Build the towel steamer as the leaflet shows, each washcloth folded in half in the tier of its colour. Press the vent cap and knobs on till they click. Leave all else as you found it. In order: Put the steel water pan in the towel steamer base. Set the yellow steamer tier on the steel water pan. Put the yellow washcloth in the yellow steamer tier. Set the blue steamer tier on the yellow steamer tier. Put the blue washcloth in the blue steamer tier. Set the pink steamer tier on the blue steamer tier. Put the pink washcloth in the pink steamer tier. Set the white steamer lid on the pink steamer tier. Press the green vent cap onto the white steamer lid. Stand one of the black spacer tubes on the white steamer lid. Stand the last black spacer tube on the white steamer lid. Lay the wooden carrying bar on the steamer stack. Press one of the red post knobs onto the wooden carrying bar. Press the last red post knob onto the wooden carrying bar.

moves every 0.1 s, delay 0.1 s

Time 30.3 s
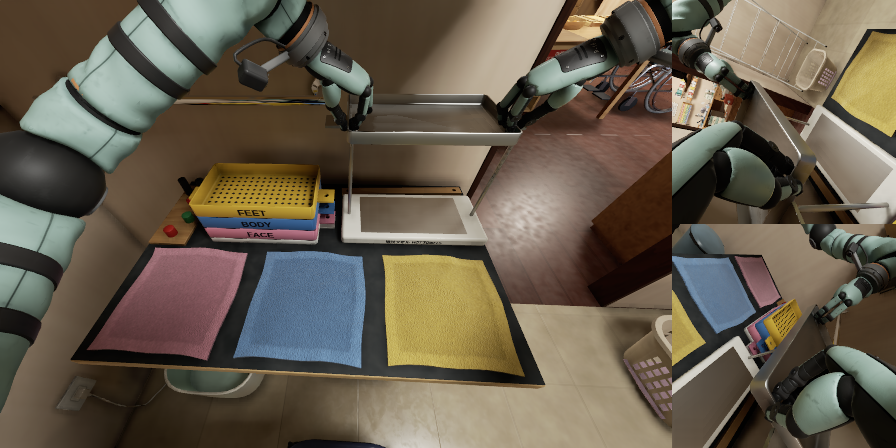C549 R570546340501595530400499505000t513535603i518544605m503544605e616527263 L506546343501595530400500505000t514463604i518454605m503454606e428536299 E503532

R510499501 L509499500
R502498499
hold
hold
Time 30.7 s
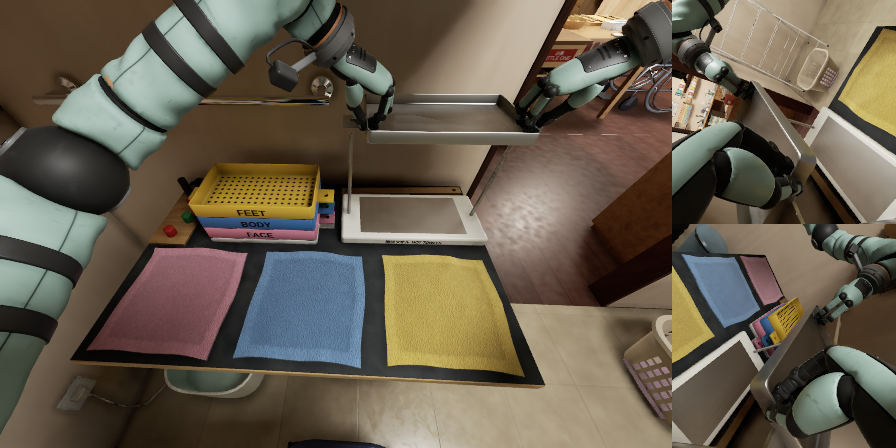C549 R576547341501595530400499504000t513535603i518544605m503544605e616528263 L512547344502595530400500505000t514463604i518454605m503454606e433536300 E503532

L499499499
R499501499501500500500 L499501499501500500500
R498503500 L497503498502499500500
R498503500502500499500 L497504498502499499500
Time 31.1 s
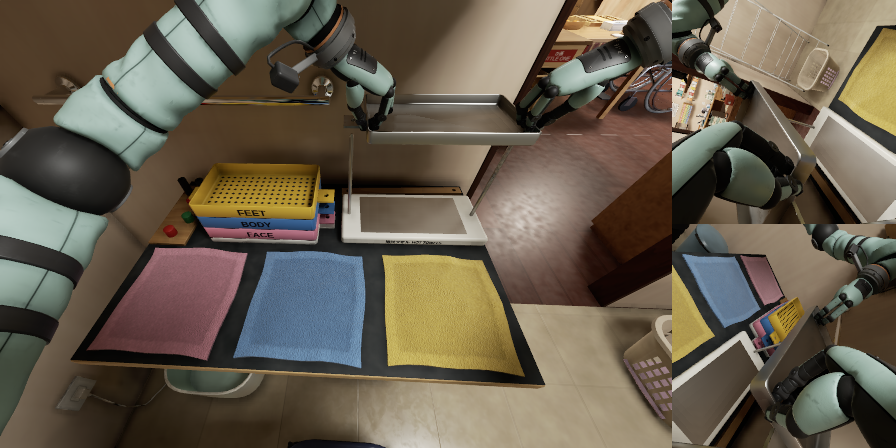C549 R576547341501595531400499504000t513535603i518544605m503544605e617528262 L512547344502595531400500505000t514463604i518454605m503454606e433536300 E503532

R498503499 L497504499t504467479i498524486m501516490
R498504499502500499500 L497504499501500500500
R498504499 L497504499502500500500
R498504499501500500500 L497504499
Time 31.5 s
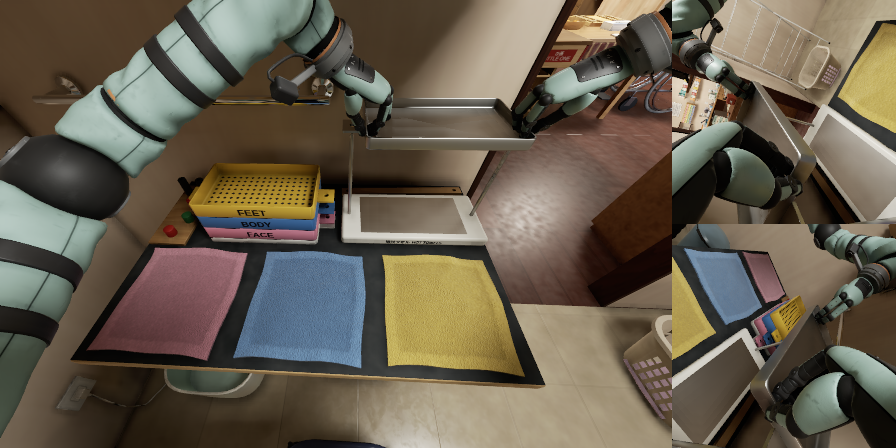C549 R575549341501594533400500504000t513535603i518544605m503544605e618529262 L512549344502595533400501505000t513463604i518454605m504454606e431538300 E503532

R498504499 L498504499
R499504499 L498505499
R499504499 L498505499
R498504499 L498504499
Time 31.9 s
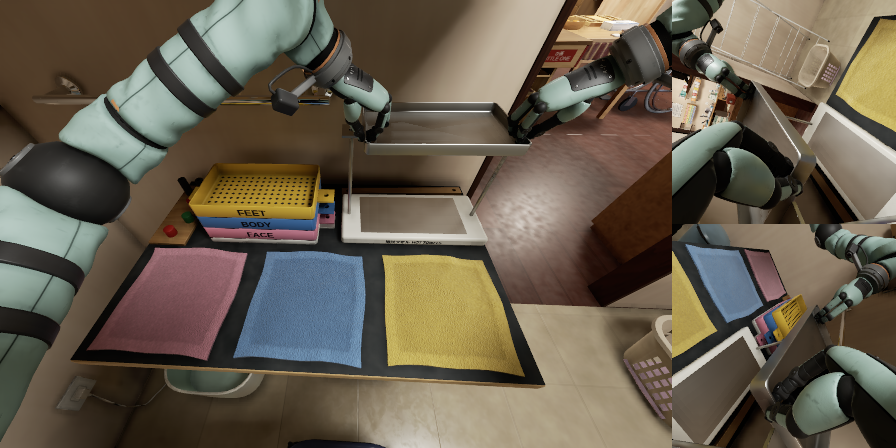C549 R575552341501594534400500504000t513535603i518544605m503544605e618530261 L512552344502594534400501505000t514463604i517454605m505454606e430540300 E503532

R499504499 L498504499
R499504499 L498504499
R499504499 L498504498
R499504499 L498505498
